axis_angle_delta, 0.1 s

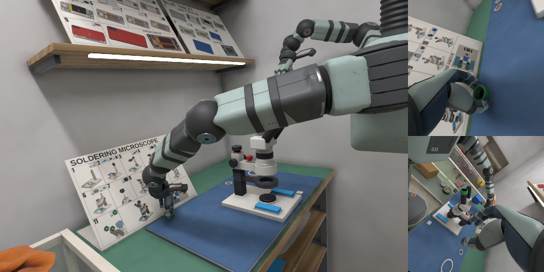R 397 -243 413, -1 0 -100, 9 100 0, 38, tips 13 14 105, 20 64 105, 5 64 105, -8 34 55. L 650 220 28, 0 0 -100, -70 71 0, 34, tips 13 -16 104, 20 -62 105, 5 -63 105, -8 -34 56. Base. Camera 41 677 420, 65 -74 -18, -76 -65 -11

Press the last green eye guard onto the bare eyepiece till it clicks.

right position: 0.0 0.0 0.0; gripper: 3.8; thumb: 0.0 -0.1 0.0; index: 0.0 0.0 0.0; middle: 0.0 0.0 0.0; ring: 0.0 0.0 0.0
left position: 0.0 0.0 0.0; gripper: 2.8; thumb: 0.0 -0.2 0.0; index: 0.0 0.2 0.0; middle: 0.0 0.4 0.0; ring: 0.0 0.0 0.0
